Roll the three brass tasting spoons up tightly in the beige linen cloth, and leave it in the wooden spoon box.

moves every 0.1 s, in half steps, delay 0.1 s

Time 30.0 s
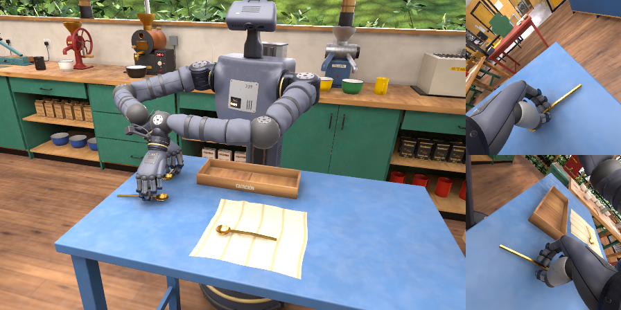C524 R448627502500600499595500470011t515532625i524560625m506558625r490540566l478539560e390581576 L439627460500600500519500598006t515464625i524443625m507445625r490459566l478461559e523579470

Rt500506500i500496500m500495500 L501502498t500496499i500501499m500502499
R500502500t500506499i500496500m500495500 Lt500491498i499502499m499504499r500500498l500500499
R500494500t500502499i499495500m501500500 L500494500t501489497m499505499r500500497l501500497
R501482498i499495500 L501482498i499503499
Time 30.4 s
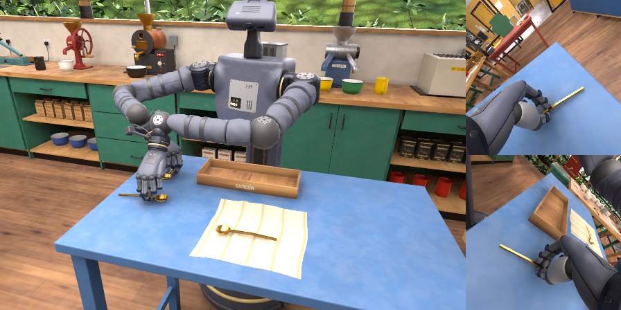C524 R448627502500600500595500470005t515535625i524555625m506555626r490540566l478539560e390581576 L439627460500600500518500598004t515464624i524444625m506445625r490459565l478461559e523579470

R501462498t500505499i499499500m500498499 L501460498i499504498m500505498r500500497e499470495
R500446500t501510498i499499499m499494498r500501499l500500499 L500444500i499505498r500500497l501500498e496464495
R499440502t502512497i499499499m499493498r500500497l501500497 L501438503l500500498
R502442501i499496498 L501442503r500500497l500500498
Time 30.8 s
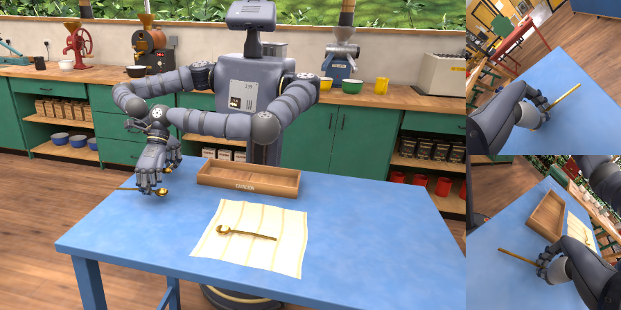C524 R448620501500600500595500470004t515536625i524555626m506555626r490540566l478539560e389578576 L439620459500600500518500598003t515463624i523444625m506445626r490459562l479460556e523574469

R500456500t501510497i499494498r500500497 L501456498l500500498
R500470500t500510497r500500497l501501497 L501472498t500492498i500504499r500500497l500499498
R500486500 L500486500
Ri499495498r500500497
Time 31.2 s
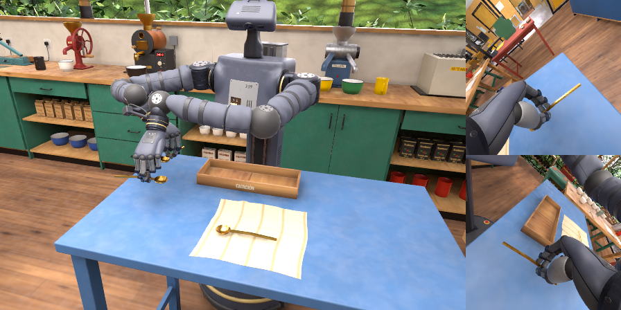C524 R448610502500600500595500470003t515537625i524555626m506554626r490540562l479540556e389574575 L439610459500600500518500598003t515463624i524444625m506446625r491460558l479460553e523569468

Rr500501497l500500498 Lr499499499l500499498
hold
Rr500501497l500500498 B500500501
Lt500491497r500499499 B500500507
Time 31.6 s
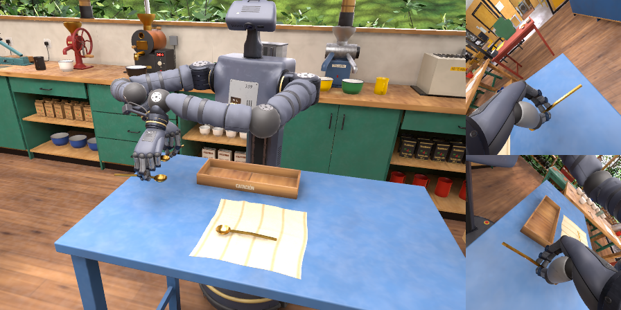C524 R448610502500600500595500470003t515537625i524555626m506554626r490541559l479540553e389574575 L439610459500600500518500598003t515463625i524444625m506446626r490459557l478459551e523569469

B500500519
Rt500510497r499501499l500501499 B500500534
R504500498 L505500496r500498499 B500500547
B500500557
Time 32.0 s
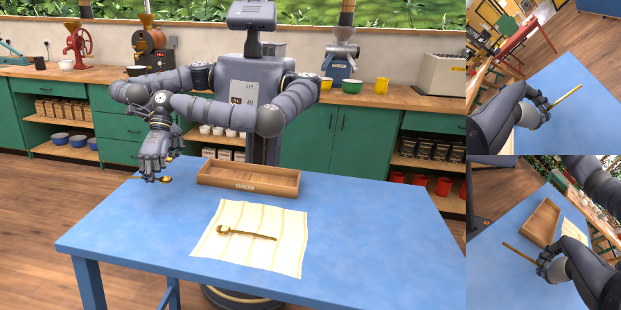C524 R452610498501600499597499475003t515537625i524555626m506554626r490541557l479540552e390574568 L445610455500600500513500599003t515463625i524444625m506446626r490458556l478459551e529569469

R504498498r500502499l500501499 B500500565
B500500572
L502500501 B500500576
B500500577
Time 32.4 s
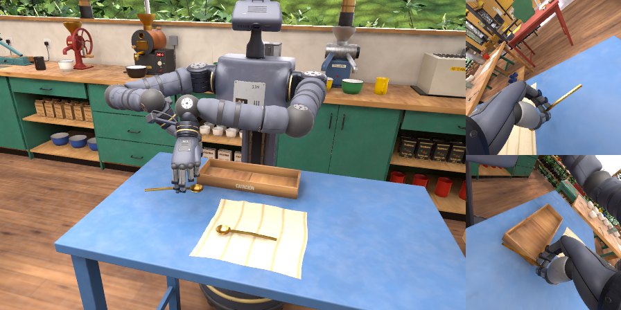C524 R473610484501600500600499496003t515537625i524555625m506554626r490543556l478542551e397574535 L474610441500600500492500600003t515463625i524444625m506446626r490457556l478459551e557569473

R502500501 B500500575
L502498501 B500500570
B500500564
L499498502 B500500555
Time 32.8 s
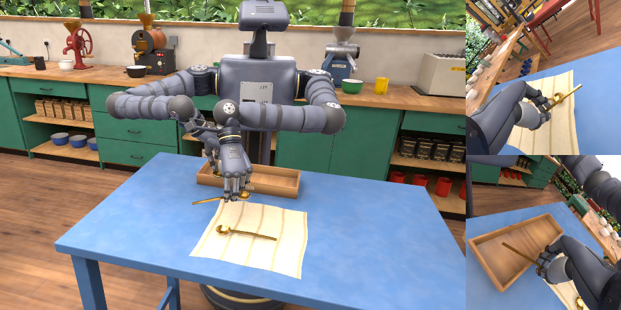C524 R496610475500600500598500518003t515537625i524555625m506554626r490543556l478542551e410574509 L507610433500600500470500596003t515463624i524444625m506446626r490457556l478459551e579570482

B500500544
L497500501m499506497 B500500531
R497500501 L496500500 B500500517
R495500501 L495500501 B503500502
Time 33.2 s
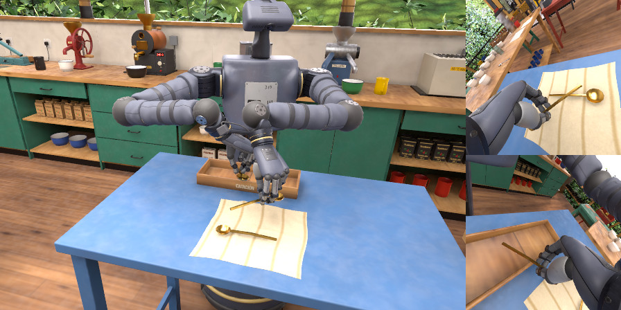C524 R508610472500600500596500529003t515537625i524555625m506554626r490543556l478542551e417574499 L524610432499600500460500592003t515463624i524444625m506446625r490457556l478459551e588570487

L495498501 B514500485
B530499468
B544498455
R497504489 L497508489 B552498448
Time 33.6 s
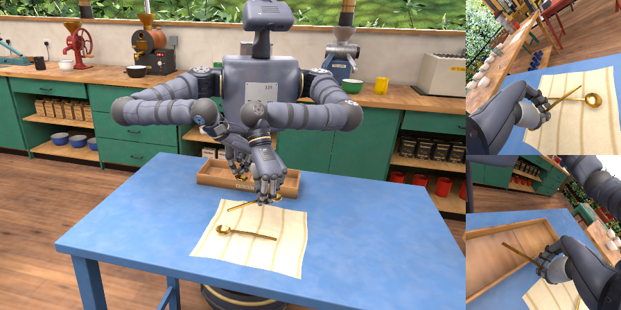C524 R504609468500600499597500526003t515537625i524555625m506554626r490543556l478542551e415574497 L519609427499600499463501593003t515463625i524444625m506446625r490457556l478459551e585569479

B553498448
Rt499509497m500494497 B547498453
B535499464
B519499481
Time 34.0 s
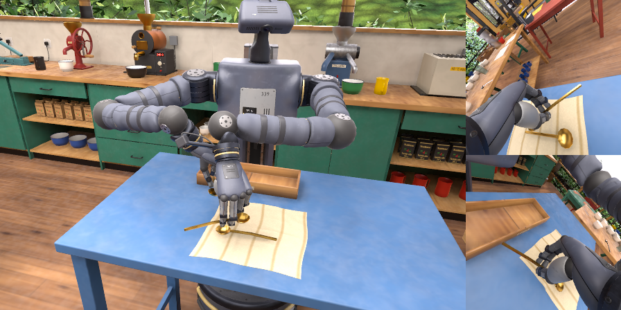C524 R485610448501600500600499510003t515537625i524555625m506554626r490543556l478542551e401574493 L493610405500600500478500598003t515463625i524444625m506446625r490457556l478459551e565569445

hold
R506496506499500502500 L508494507
hold
hold
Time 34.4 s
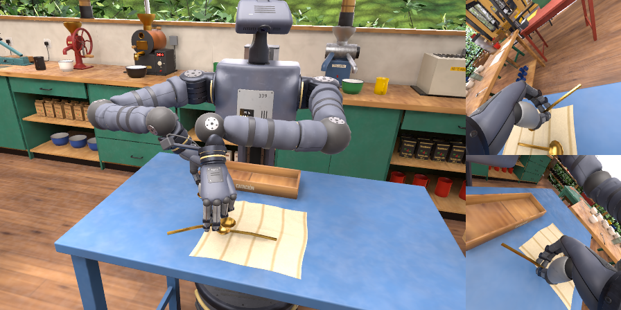C524 R483609447500600500600500508003t514536625i524555625m507554626r490543556l478542551e401574492 L490609404500600500480500598003t515463625i524444625m506446625r490457556l478459551e565569444

hold
hold
hold
L503498502
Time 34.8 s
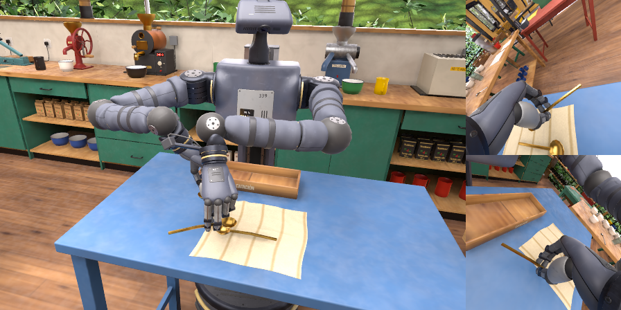C524 R483610446500600500600500508003t514536625i524555625m507554626r490543556l478542551e401574492 L490610404500600500480500598003t515463625i524444625m506446625r490457556l478459551e565570444

R497500501500506500500 L511500505500506500500
R492502502500514500500 L525500506500512500500
R488502504500526500500 L550500514500522500500
R486500508500534500500 L573498523500532500500t499492497
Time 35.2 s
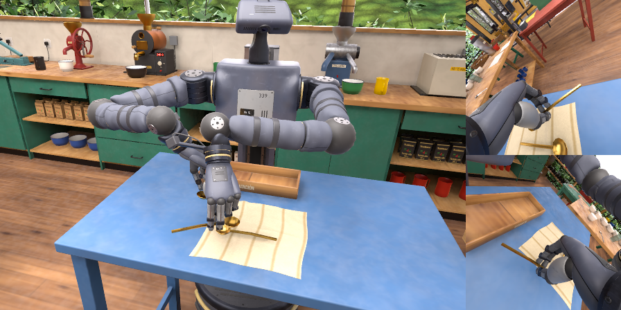C524 R482610446500600500600500503003t514536625i524555625m507554626r490543556l478542551e400574494 L492610404500600500484500599003t515463625i524444625m506446625r490457556l478459551e568570443

R483500508500538500500 L595498529500536500500
R483502508500538500500 L602500532500538500500e635502516
R482502506500538500500 L596508530500538500500e629502527
R481502505500540500500 L583516525502536501500
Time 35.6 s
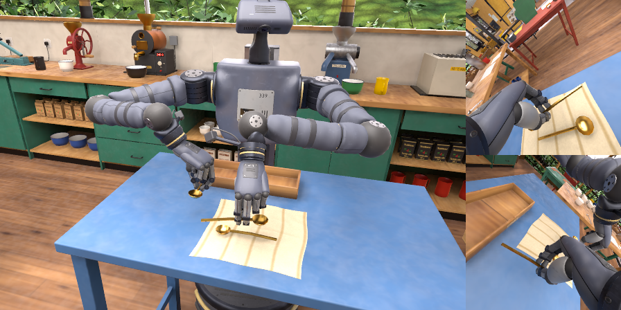C524 R478610448500600500596500473003t514536625i524555625m507554626r490543556l478542551e394573503 L513610411500600499513501599003t515463624i524444625m506446625r490457556l478459551e600572446

R480502506500540500500 L560530517503526499500
R481502507500538500500 L536544510501516498500
R480502506500538500500 L516552505500508500500
R480504506500538500500 L503550502
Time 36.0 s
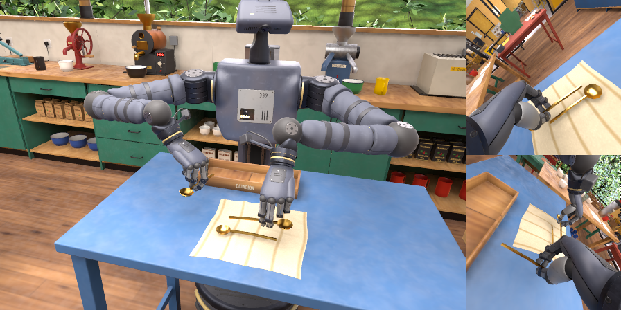C524 R474611449500600500585500447003t514536625i524555625m507554626r490543556l478542551e390571510 L525617414500600500530500595003t515463624i524444625m506446625r490457556l478459551e613576451

R485502505500530500500 L500538500
R493500503500518500500 L500522500
R496500502500510500500 L500510500
hold
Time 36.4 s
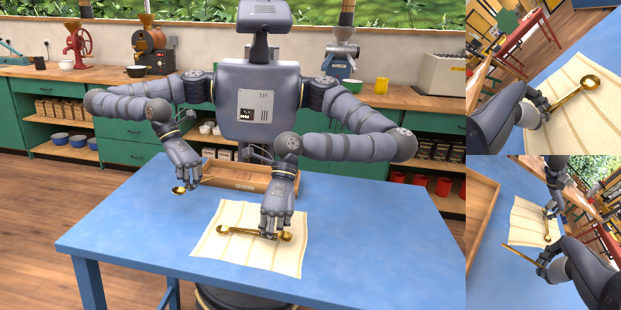C524 R472611450500600500573500432003t514536625i524555625m507554626r490543556l478542551e389571513 L525624414500600500530500595003t515463624i524444625m506446625r490457556l478459551e613579452

L500500500
hold
R501498498 Lt500494499i499503499m500504498
R505498496500502500500 L500500496500496500500t500498500i500501500m500501500
R509500494500506500500 L501500494500494500500t500501500i500499500m500499500
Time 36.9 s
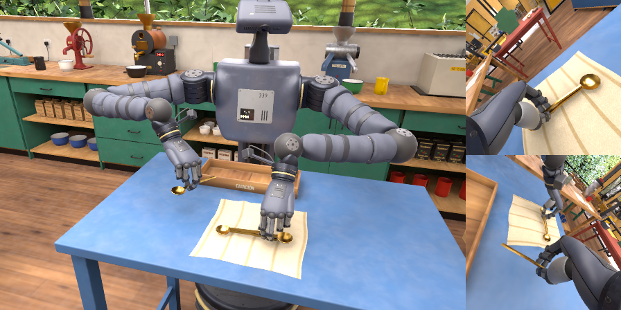C524 R472611450500600500572500431003t514536625i524555625m507554626r490543556l478542551e389571513 L525625414500600500530500595004t515464625i524445625m506446625r490457556l478459551e612579452

R514500488500514500500 L500494496t500502499i500497500m500498500
R522500483500520500500 L500482500500498500500t500503500i500496500m500497500
R531500476502526501500e521500454 L503466499500500500500t500504500i500495500m500496500e503476495
R536500471502532501500 L506458494500506500500t500511500i500488500m500487500r500502504l500500503
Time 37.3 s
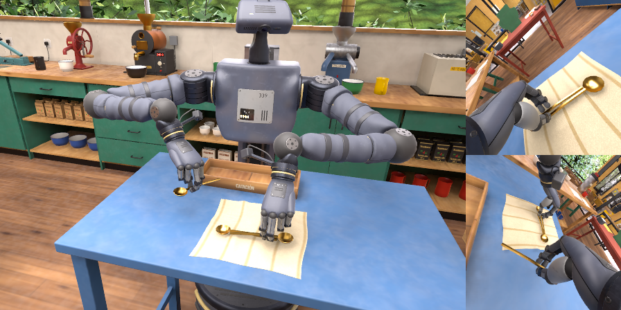C524 R475611447500600500564500423003t514536625i524555625m507554626r490543556l478542551e392572506 L525622413500600500527500596009t515466624i524441625m506443625r490457556l478459551e612577451

R542498465500536500500t501510497i500496499 L514464485500516500500t500511500i500488500m500486500r500501503l500501503
R547500461497538501500 L522476476500526500500r500502507l501502506
R548500459499538502500 L530488467500534500500r500501504l500501504
R548498459500536500500 L532496459500538500500r500500504l500500503
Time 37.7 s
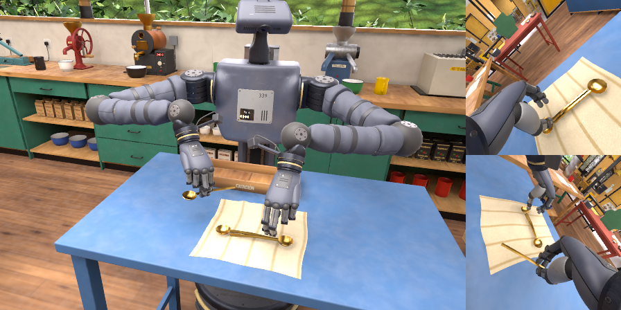C524 R484611439500600500541500409003t515536625i524555626m507554626r490543556l478542551e402573491 L528616410500600500541500591033t514477625i524429625m506429625r490459561l479460555e618574453

R548498459500536500500 L531500456500540500500r500500502l500500502
R547500461500538500500 L530500455500540500500r500500502
R547500461500538500500 L526500457500540500500l500500502
R547500461498536499500e571496445 L520500459499540502500r500500502l500500501
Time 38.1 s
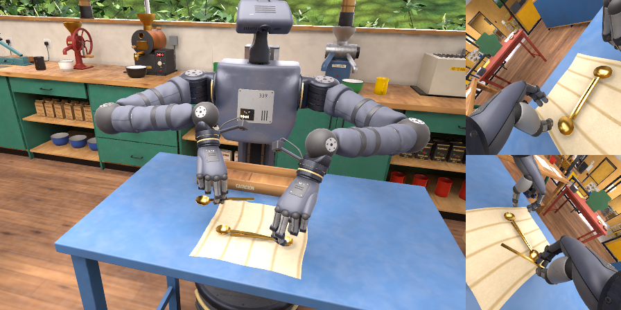C524 R495611431500600501515501401003t515536625i525554626m507554626r490543556l478542551e416575477 L535615400500600500565500576034t514478625i524429625m506429626r490459564l478460558e622573456

R543500463497536501500 L516500463497540501500r500501501
R539500467499534502500 L511500467498540499500r500501501l501501501
R533504473500530500500 L506500471500540500500r500501501
R525508478500524500500 L502498473500540500500
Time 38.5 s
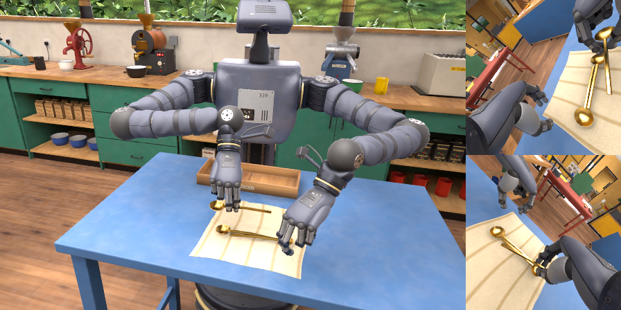C524 R504611423500600500489500401003t515536625i525555626m507554626r490543556l478542551e430574468 L538616392500600500584500554035t514478625i524429625m506429626r490460565l479461559e619574454

R515522486500516500500 L500500477498540499500
R510534492500510500500 L498500480498540499500
R504544498 L495500485500540500500
R502546501 L495500490500538500500
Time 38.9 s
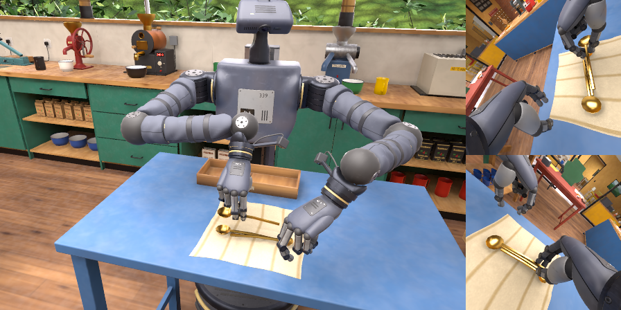C524 R507617420500600500478500402003t515536625i525555626m507554626r490543556l478542551e435578466 L538615388500600500596500527035t514478625i524429625m506429626r490460566l479461560e611575450

R500536500 L497500493498532499500
R500522500 L498498496498522499500
R499508502e497498501 L499498497500510500500
R499502502 L500500500
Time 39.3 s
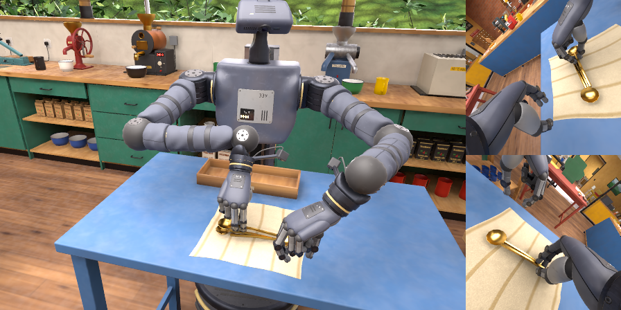C524 R507624420500600500478500402003t515536625i525554626m507554626r490543556l478542551e434580467 L537615386500600500600500507035t514478625i524429625m506429626r490460566l479461560e606575448

hold
hold
R499504497500498500500t500507498i499497499m499496498 Lt501503500i500497500m500496500
R497504493500494500500t500502499i500499499m500499499
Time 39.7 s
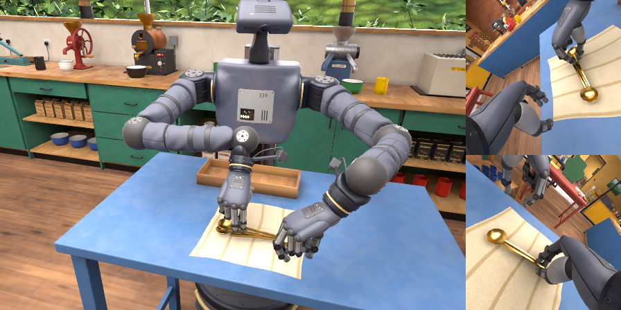C524 R507624420500600500479500402003t515536625i525555626m507554626r490543556l478542551e434580467 L537615386500600500600500507035t514478625i524429625m506429626r490460566l479461560e606575448

R496496495t500499500i500501500m500501500 Li500497500
R498486499t500498500i500503500m500502500
R500470500498498499500t500497500i500504500m500503500
R500460500500496500500t500496500i500505500m500504500
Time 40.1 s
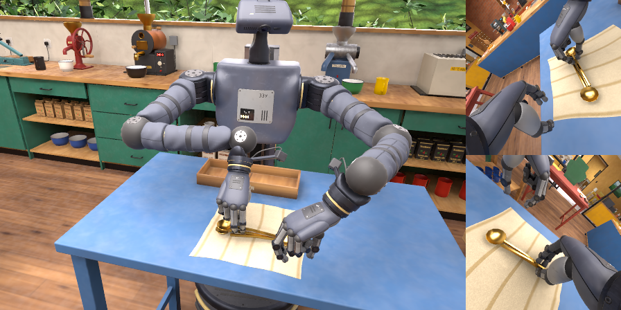C524 R506622419500600500481500402007t515534625i524556626m507556626r490543556l478542551e433579467 L537616386500600500600500507041t515481625i524425625m506425626r490460566l479461560e606575448

R495466497500486500500t500490500i500512500m500513500r500498503l500498504
R493480496500476500500t500485500i500517500m500518500r500496505l500499503
R489492491500468500500t500488500i499514500r500499505l501498506
R486498489500462500500r500499503e464490518
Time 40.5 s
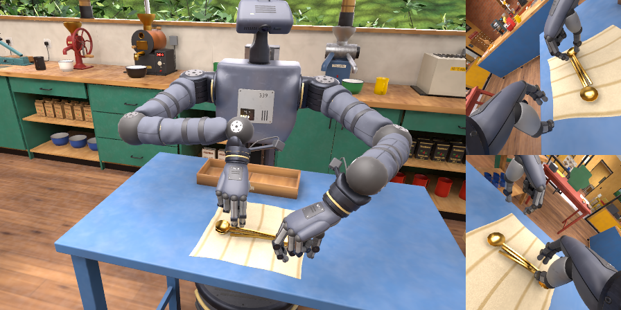C524 R506617419500600500491500400026t515526625i525567626m507567626r490541558l478540553e431577468 L537615386500600500600500507041t515481625i524425625m506425626r490460566l479461560e606575448

R482500484500460500500r500500502l500500503
R480500483500460500500r500500502l500500502
R477500479500460500500r500500502l500500502
R476500478499460497500r500500502l501499502
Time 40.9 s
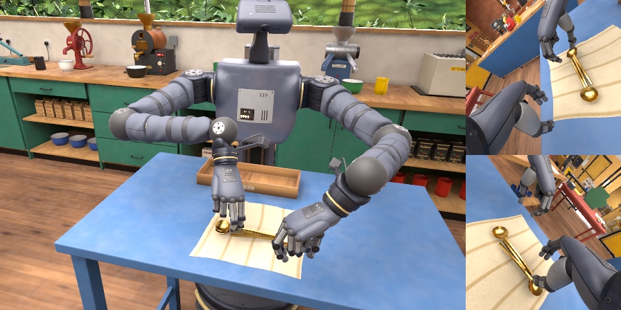C524 R502616416499600500519500402042t515518625i524575625m507575626r490540562l478540557e423575472 L537615386500600500600500507041t515481625i524425625m506425626r490460566l479461560e606575448

R474500477499460497500r500500502
R473500479500460500500r500500502
R476498478500460500500r500500502 L500502500500502500500
R476498478500460500500 L498504499500506500500
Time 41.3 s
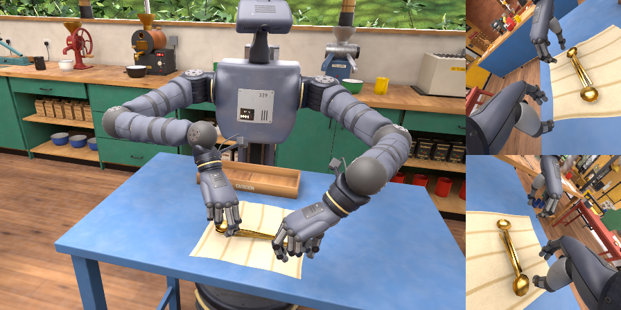C524 R496616410500600500551500414042t515518625i524575625m507575626r490540565l479539559e417575476 L537616386500600500600500506041t515481625i524425625m506425626r490460566l479461560e606575448

R474500477500460500500 L495508501500510500500
R474500477498460499500 L492510502500514500500
R476500478498460499500 L489514503500518500500
R476500481499460502500 L488518504500522500500
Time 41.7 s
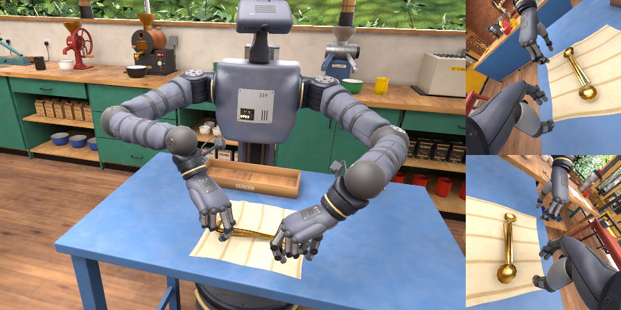C524 R492616406500600500571500429042t515518625i524575625m507575626r490540566l479539559e416575477 L536617386500600500600500500041t515481625i524425625m506425626r490460566l479461560e604576448

R478500482499460502500 L488520504500524500500e472500492
R482502484500460500500 L489518503500522500500
R485508486500460500500 L489514503498520499500
R487516490500462500500 L491514504500516500500
